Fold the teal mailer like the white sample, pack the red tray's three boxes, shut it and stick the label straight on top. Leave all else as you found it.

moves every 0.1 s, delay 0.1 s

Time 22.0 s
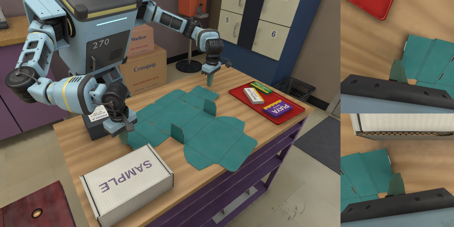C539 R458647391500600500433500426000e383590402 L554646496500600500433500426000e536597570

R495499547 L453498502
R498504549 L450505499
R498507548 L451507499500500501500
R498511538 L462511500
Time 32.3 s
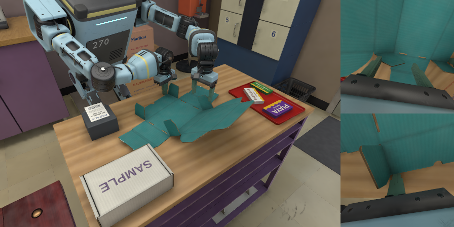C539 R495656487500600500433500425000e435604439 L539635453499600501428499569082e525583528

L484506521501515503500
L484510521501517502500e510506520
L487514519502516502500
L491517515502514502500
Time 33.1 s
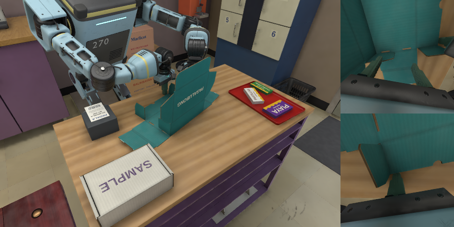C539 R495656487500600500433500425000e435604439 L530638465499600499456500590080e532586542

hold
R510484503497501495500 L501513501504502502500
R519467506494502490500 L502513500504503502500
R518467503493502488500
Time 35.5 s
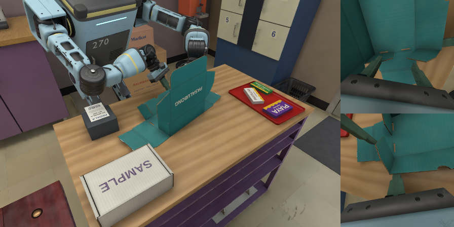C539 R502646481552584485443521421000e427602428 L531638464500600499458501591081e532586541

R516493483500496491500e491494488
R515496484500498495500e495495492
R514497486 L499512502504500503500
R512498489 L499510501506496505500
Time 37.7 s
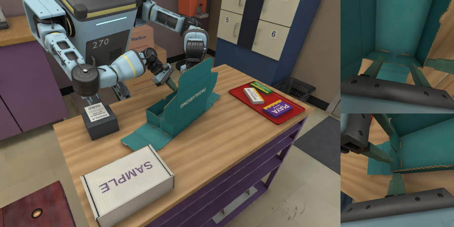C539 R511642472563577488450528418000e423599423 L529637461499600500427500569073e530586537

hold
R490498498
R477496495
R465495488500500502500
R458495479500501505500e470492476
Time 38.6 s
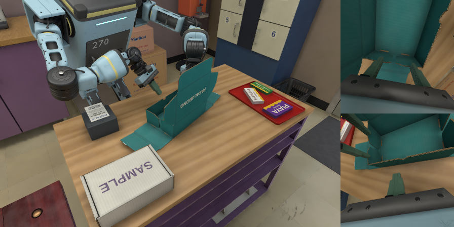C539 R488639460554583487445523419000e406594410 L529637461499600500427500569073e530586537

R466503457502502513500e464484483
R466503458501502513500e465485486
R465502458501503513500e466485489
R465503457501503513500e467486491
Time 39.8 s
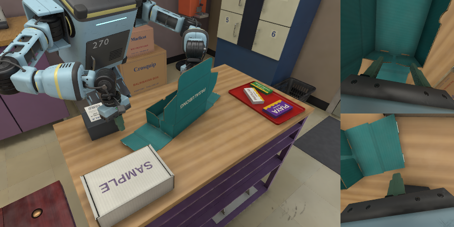C539 R454644401510599499434506425000e372580399 L529637461499600500427500569073e530586537

R510515463505499502500
R513518477502500501500
R515520487
R515520492500500500500
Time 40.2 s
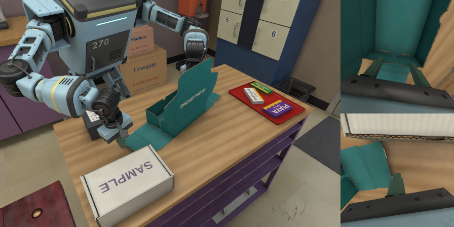C539 R458650385507599508435511425000e381583400 L529637461500600500427500569073e530586537

R512516495
R508510497
R504505498
hold
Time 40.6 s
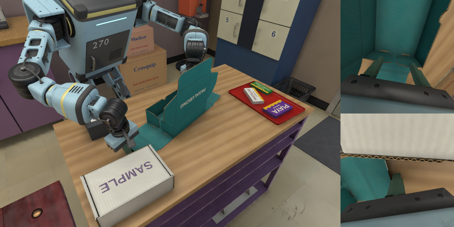C539 R463656383507599508435511425000e387587401 L529637461499600500427500569073e530586537

hold
R504502502
R507501505501500499500
R508496506505500495500
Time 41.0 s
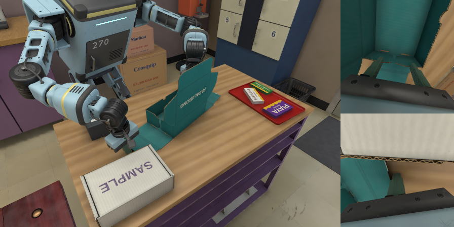C539 R463656383507599508434510425000e388587401 L529637461499600500427500569073e530586537

R506489504509500491500
R507482506512500489500
R509477509513500489500e490496498
R513473513510500491500
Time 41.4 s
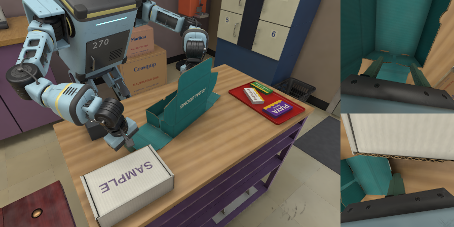C539 R466652385517597519436526428000e385587401 L529637461500600500427500569073e530586537

R515471516506500494520
R515476515504500497500
R513482512503500499540
R512488512503500498500
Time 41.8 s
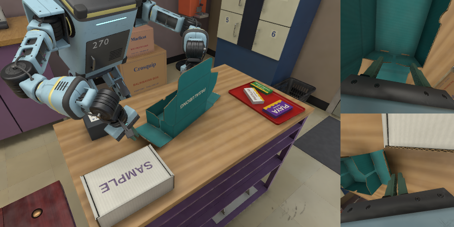C539 R471640391527592530439540431013e384584400 L529637461500600500427500569073e530586537

R513493513505500496533
R514499514508500492500
R515504515511500490522
R516509516513500489500
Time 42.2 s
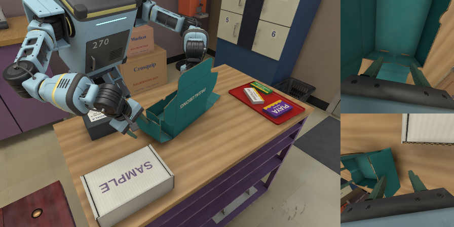C539 R476636397533587537443549434060e385585401 L529637461500600500427500569073e530586537

R518512518513500488506
R519514520513500488500e504520507
R520513520513500489484e507520508
R518507518510499492500e508515507
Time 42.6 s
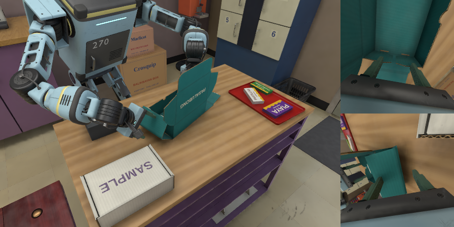C539 R482640404547571552453570446080e385594403 L529637461500600500427500569073e530586537

R515500515505500496477 L500516502500500500500
R514494514500500500500
R514492514496500504497
R516494516492500508500
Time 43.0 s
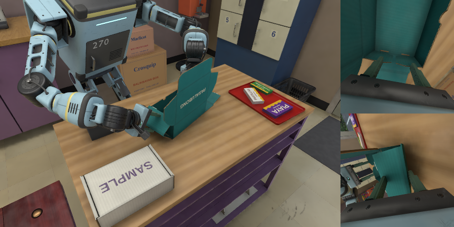C539 R488640411551563558458578453058e388597405 L529637461499600500427500569073e530586537

R516498515488500511496
R512501511486500513500
R507502506485500513496
R504504503485500513500
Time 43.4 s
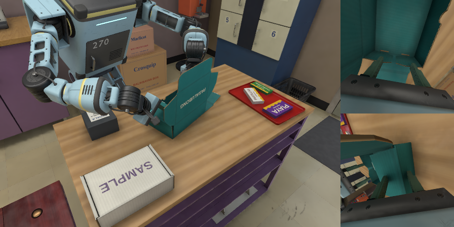C539 R494638417541578547448562441052e395591405 L529637461499600500427500569073e530586537

R503505501485500513496e522479502 L500516502
R502505501485500514500e523481504
R502506501486500514497e524485507
R501509500486500513500
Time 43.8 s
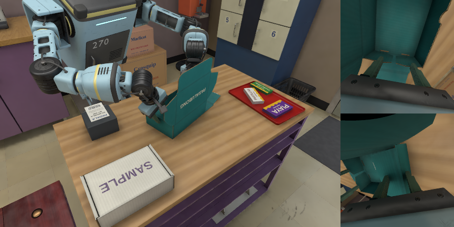C539 R494640418524593527438536430045e404583405 L529637461500600500427500569073e530586537

R501510500487499512500
R501508500492500508500
R501505500497500503500
hold
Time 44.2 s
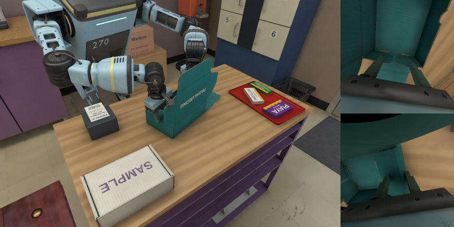C539 R494642418509599509435513425043e413579409 L529637461499600500427500569073e530586537

hold
hold
R504507495494500503496
R507512492487500504492
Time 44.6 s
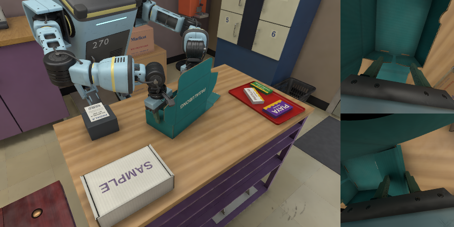C539 R494642418509599509435512425042e413579409 L529637461499600500427500569073e530586538

R506515492485500498500
R503519495486500490500
R500522497487500486497
R500519498488500486500e482507492
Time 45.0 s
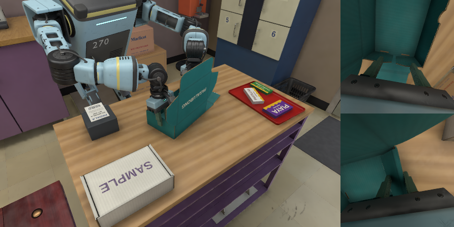C539 R496646416512599489435499424034e414579410 L529637461499600500427500568073e530586537

R500516499489500487500e485506494
R500512499490500488500e488507495
R500507500493500492500
R499502499496500495476
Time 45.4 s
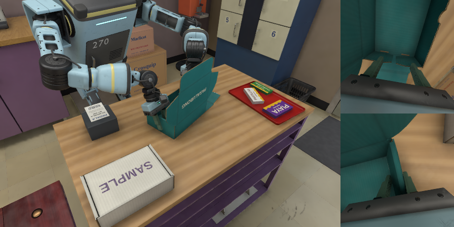C539 R496652415531591473435500424032e408582407 L529637461499600500427500568073e530586538

R496498495
R495498493
R496499493
hold
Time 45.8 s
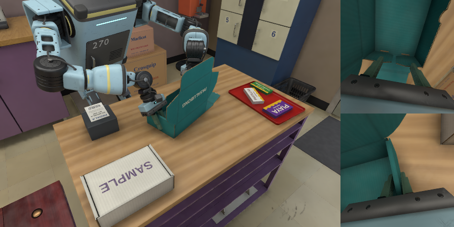C539 R495651414537588471435503424019e404582405 L529637461500600500427500569073e530586538

hold
R498502496
hold
hold
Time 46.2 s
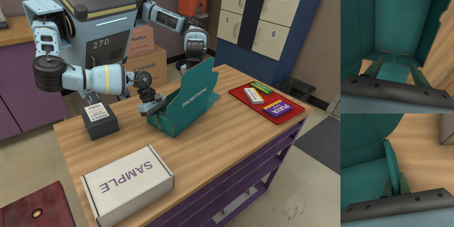C539 R494651414537588471435502424014e404582405 L529637461500600500427500569073e530586538

hold
hold
hold
R502504500499501500514
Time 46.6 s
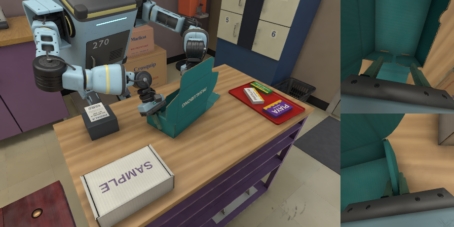C539 R494651414536588470435501424011e404582405 L529637461500600500428500569073e530586538

R504507502
R504506502500500501500
R502502499500500501484
R499498497
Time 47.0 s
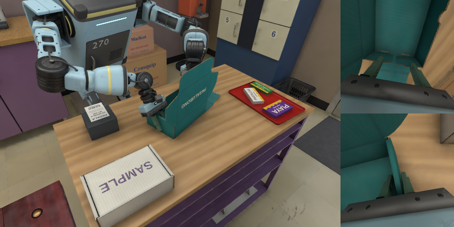C539 R495652414536588469434500425025e405583406 L529637461500600500428500569073e530586537

R497496495
R499496498
hold
R500499498501500499497
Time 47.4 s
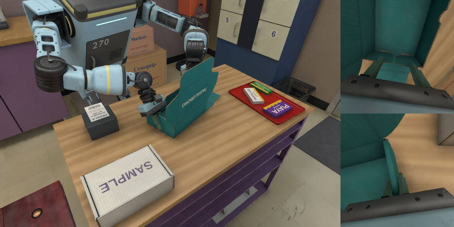C539 R494651413535588469435499424010e405582405 L529637461500600500428500569073e530586538

hold
hold
hold
R500504498
R500510498
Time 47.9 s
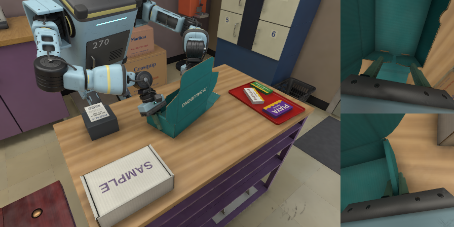C539 R494651413535588468435499424009e405582405 L529637461500600500428500569073e530586538

R500513498
R500516498e501504502
R500520498
R500524498
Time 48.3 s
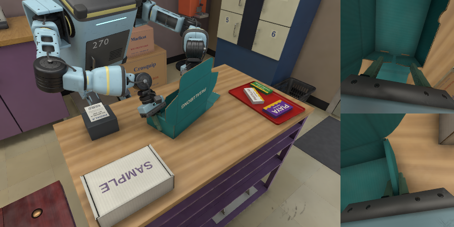C539 R494652413536588469435500424009e404583406 L529637461500600500427500569073e530586537

R500525498
R500524498500501501506
hold
hold
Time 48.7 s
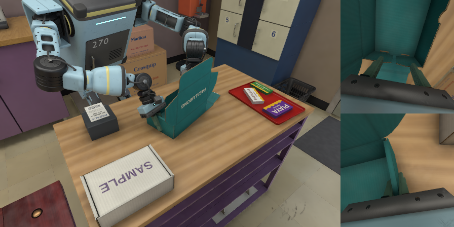C539 R494653413536588469435500424010e405583406 L529637461499600500427500569073e530586537

hold
hold
L500516501500500499500
hold
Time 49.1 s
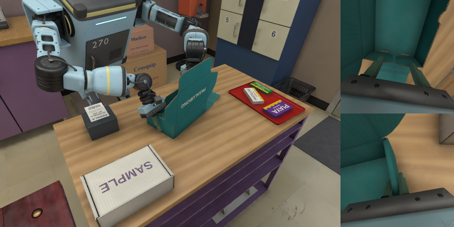C539 R494653413536588469435500424010e405583406 L529637461499600500427499569073e530586537

R500520498501501500510
R500516498501501500504
R500512498
hold
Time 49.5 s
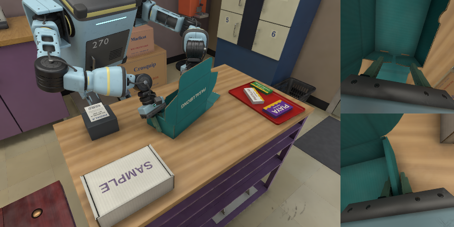C539 R494654414535589470435500424014e405583406 L529637461499600500427499569073e530586537

R501509497
R501505497
R501503497
hold
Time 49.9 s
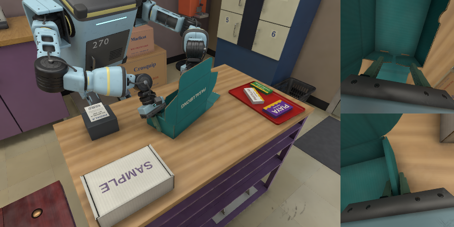C539 R493653413535589470434500424014e405583406 L529637461499600500427499569073e530586537

hold
hold
L500505502
L502494504500498500460
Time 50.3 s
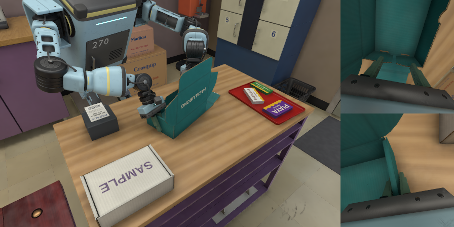C539 R494653413535588470434500425014e404583406 L529637461499600500427499569073e530586537

L511486509499488500460
L520482515499476501460
L524491521500469502460
L526501522500466503464
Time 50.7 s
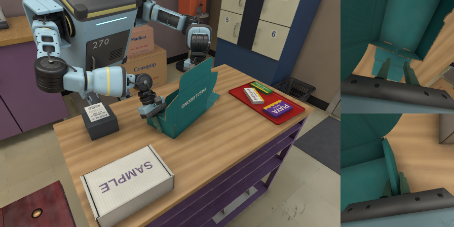C539 R494653413535588470434500425014e404583406 L534632466498600499413499549029e532585542

L527506523500464503500e509503524
L527506523500464503500
L526505523500465503500
L526506522500465503500
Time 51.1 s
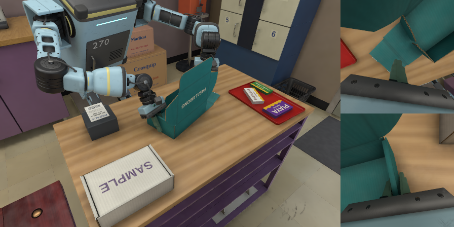C539 R494653413535589470434500425014e404583405 L545633477495600497400495499000e536586552

L527507523500464503500
L527506523500464502500
L526508523500465503500
L524511520500467503500e502502518
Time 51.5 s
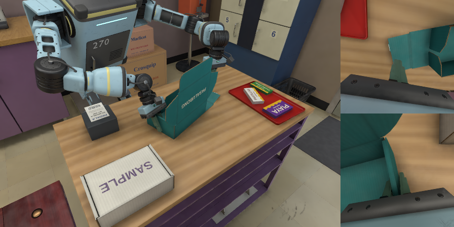C539 R494653413535588470434500425014e404583405 L556635487493600494415491448000e538588562

L516517513500476502500
L507523505500487501500
L501527500
L498527497
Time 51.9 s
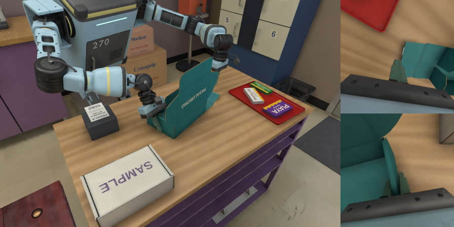C539 R494653413535588470434500425014e404583405 L562643491492599491435488425000e538591567

L497526497
L497524497
L498518498
L499512498
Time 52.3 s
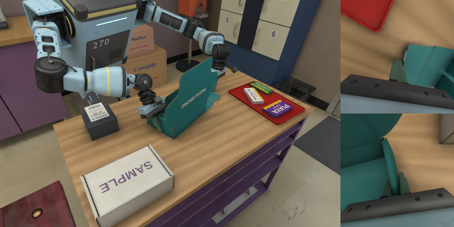C539 R494653413535589470434500425014e404583405 L561654490492599491435488425000e536595566

hold
L500503499
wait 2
L497503498500499500500
L494501497500498501500
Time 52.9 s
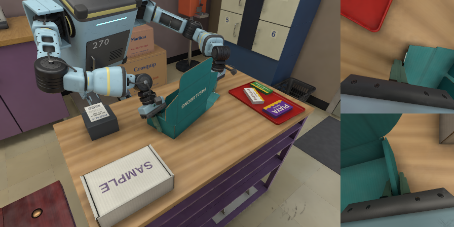C539 R494653413535589470434500425014e404583405 L561655490493599491435489425000e535596565

L493496495495499505500
L495490495490500508500
L495482494487500511500
L492477490487500511500
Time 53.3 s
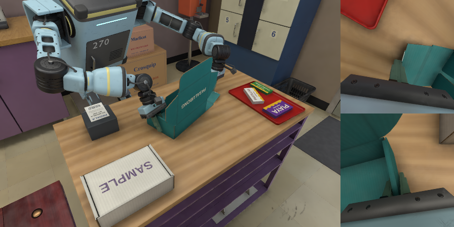C539 R494653413535589470434500425014e404583405 L559653489487598485437480425000e535597568

L489472486490500508500e502494504
L486471484494500505520e503491498
L487475485497500503500
L489482487498500503539
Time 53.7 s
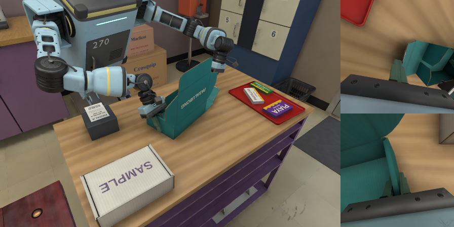C539 R494653413535589470434500425014e404583406 L555642484476592470440462429002e536595570

L489488487497500503500
L488492486495500504530
L487498485492500507500
L486503484489500511522
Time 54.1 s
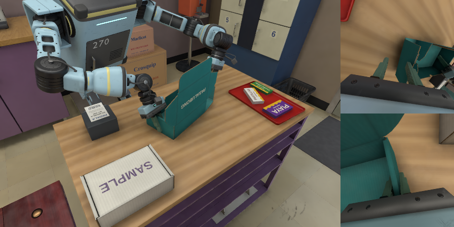C539 R494653413535589470434500425014e404583405 L550635478472589465443455431054e536595568

L486509483487500512500
L484512481486500511506
L482514478486500511500
L481512478487500511484
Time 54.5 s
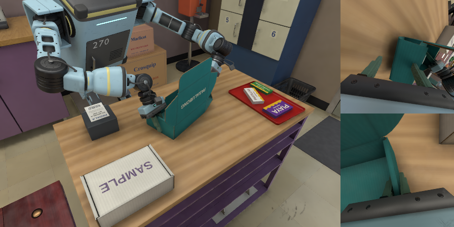C539 R494653413535589470434500425014e404583405 L544638471458576450451435442080e533602567

L483506481491500508500
L486499484495501505479
L487494485500501500500
L487491485504500496497
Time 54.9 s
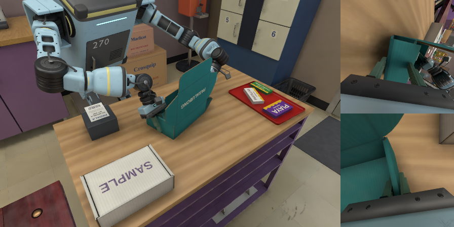C539 R494653413535589470434500425014e404583405 L537640463449562440460422452057e529608564

L485493483509500492500e505486484
L486497484513500490496e505482479
L490501489515500488500e504481478
L494502493515500487496
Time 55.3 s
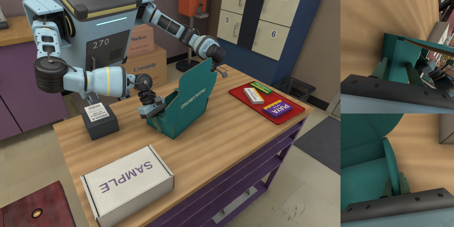C539 R494653413535589470434500425014e404583405 L532637457456573448453432444052e531603557

L498503497515500487500
L499503498515501487497
L501505499515501486500
L501505500515500486496
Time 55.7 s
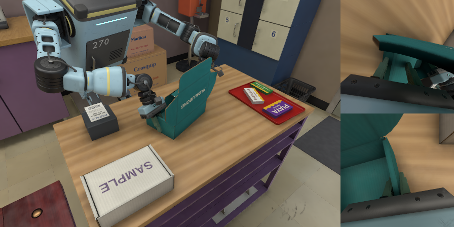C539 R494653413535589470434500425014e404583406 L530638455472590467442456431046e531596548

L501507501515500487500
L501508501514500488500
L501507501509500492500
hold
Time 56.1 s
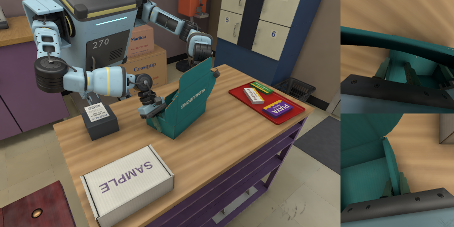C539 R494653413535589470434500425014e404583406 L530641455490599487436484425042e529591538

L501502500
hold
L500502500501500499496
L499506500503499494500
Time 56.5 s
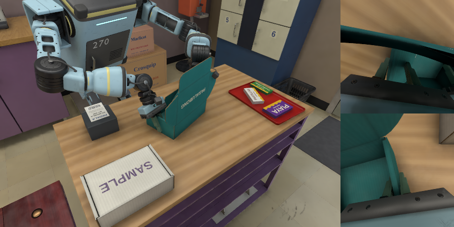C539 R494653413535589470434500425014e404583406 L530641455492599490436488424042e528590537

L497510501505498488496
L497514501500499485500
L498519501493500486500e505508514
L500521502489500487500
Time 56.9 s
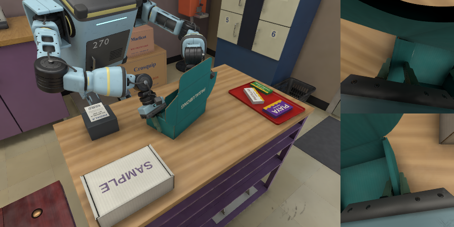C539 R494653413535589470434500425014e404583406 L530644455508599494437500423035e528590535

L500518501488500487500
L499514500488500487500
L499510500489500488500
L499505501492500491500
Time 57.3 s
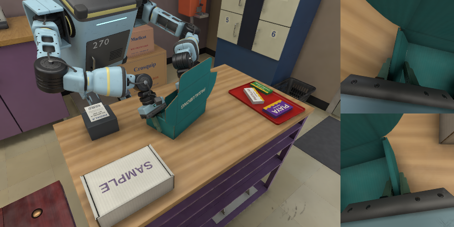C539 R494653413535589470434500425014e404583405 L530650456528593477437500422034e530595543

L500501501496501495474
L504498504
L507497508
L507496507
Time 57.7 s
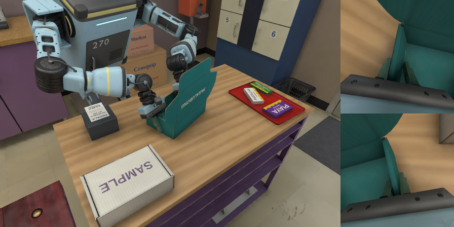C539 R494653413535589470434500425014e404583405 L530651456536588470436500423034e531597546

hold
R498504499499500500500 L503499501500499499500
L503501501
hold
